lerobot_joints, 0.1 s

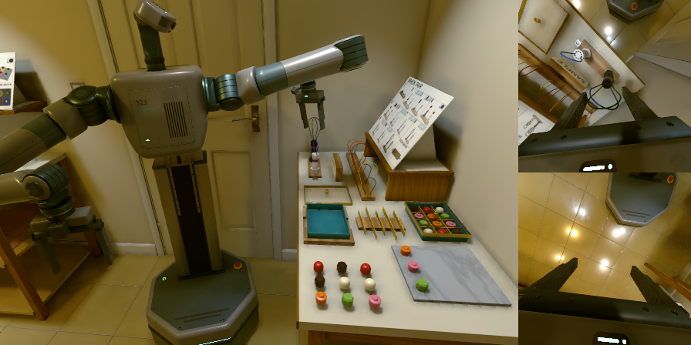R joints 61 50 -68 128 -106 100 -107, 465 -236 78, 0 0 -100, 0 100 0, 128. L joints 126 62 65 127 -89 -78 -69, -114 638 196, 3 16 -99, -82 -57 -12, 83. Torso joints 730. Base. Camera 1152 160 635, -88 14 -45, 18 98 -6
{"right_j1.pos": 60.7, "right_j2.pos": 49.9, "right_j3.pos": -68.5, "right_j4.pos": 128.0, "right_j5.pos": -105.7, "right_j6.pos": 99.6, "right_j7.pos": -106.8, "right_grip.pos": 100, "left_j1.pos": 126.5, "left_j2.pos": 62.4, "left_j3.pos": 64.6, "left_j4.pos": 127.4, "left_j5.pos": -89.2, "left_j6.pos": -78.2, "left_j7.pos": -69.4, "left_grip.pos": 65, "t1.pos": 729.7, "forward.pos": 0.0, "left.pos": 0.0, "turn_left.pos": 0.0}

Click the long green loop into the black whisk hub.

{"right_j1.pos": 60.7, "right_j2.pos": 49.9, "right_j3.pos": -68.5, "right_j4.pos": 128.0, "right_j5.pos": -105.7, "right_j6.pos": 99.6, "right_j7.pos": -106.8, "right_grip.pos": 100, "left_j1.pos": 126.3, "left_j2.pos": 62.2, "left_j3.pos": 64.8, "left_j4.pos": 127.4, "left_j5.pos": -89.3, "left_j6.pos": -77.9, "left_j7.pos": -69.3, "left_grip.pos": 65, "t1.pos": 729.6, "forward.pos": 0.0, "left.pos": 0.1, "turn_left.pos": 0.0}
